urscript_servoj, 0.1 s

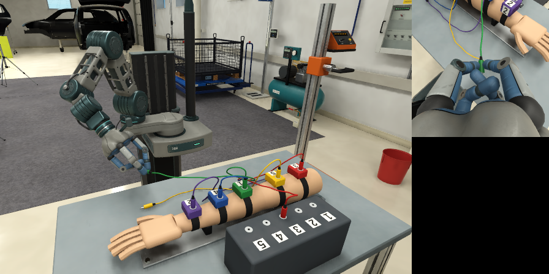R joints 92 -44 15 126 -53 27 75, 432 -215 111, 52 49 -70, 13 -86 -50, 0, tips 0 -15 159, 20 0 160, 0 -14 130, 24 0 98. Torso joints 535. Base. Camera 1150 -339 552, -81 40 -42, 44 90 1
servoj([1.6013, -0.7698, 0.2651, 2.1917, -0.9256, 0.4704, 1.3009])
rq_move(255)
set_thumb([0.000, -0.015, 0.159])
set_index([0.020, 0.000, 0.160])
set_middle([0.000, -0.014, 0.130])
set_ring([0.024, 0.000, 0.098])
set_torso([0.535])
set_base([0.000, 0.000, 0.0000])

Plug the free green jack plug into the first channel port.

servoj([1.6062, -0.6724, 0.5114, 2.0148, -0.9776, 0.5936, 1.1023])
set_thumb([0.000, -0.001, 0.153])
set_index([0.003, 0.000, 0.152])
set_middle([0.000, -0.018, 0.127])
set_ring([0.023, 0.000, 0.099])
set_base([0.000, 0.000, -0.0001])
